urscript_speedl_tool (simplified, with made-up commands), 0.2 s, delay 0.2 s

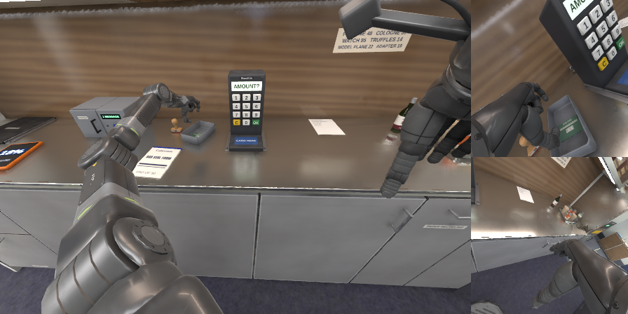R 227 163 189, 0 100 0, 74 0 67, 96, tips 15 -12 123, 21 106 124, 4 106 125, -13 107 122, -28 104 102. L -205 338 787, 14 94 31, -40 34 -85, 40, tips 15 -9 115, 15 -84 117, 6 -44 74, -10 -41 64, -22 -39 58. Camera 471, -2 60 80, 100 3 0

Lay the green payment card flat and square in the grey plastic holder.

right: speedl(in_tool([0.001, 0.004, 0.001, 0.00, 0.00, 0.00]), a=5)
right: rq_move(0)
right: set_thumb([0.000, 0.000, 0.000])
right: set_index([0.000, 0.000, 0.000])
right: set_middle([0.000, 0.000, 0.000])
right: set_ring([0.000, 0.000, 0.000])
right: set_little([0.000, 0.000, 0.000])
left: speedl(in_tool([0.001, -0.003, 0.003, 0.00, 0.00, 0.00]), a=5)
left: rq_move(150)
left: set_thumb([0.000, 0.000, 0.000])
left: set_index([0.000, 0.000, 0.000])
left: set_middle([0.000, 0.000, 0.000])
left: set_ring([0.000, 0.000, 0.000])
left: set_little([0.000, 0.000, 0.000])
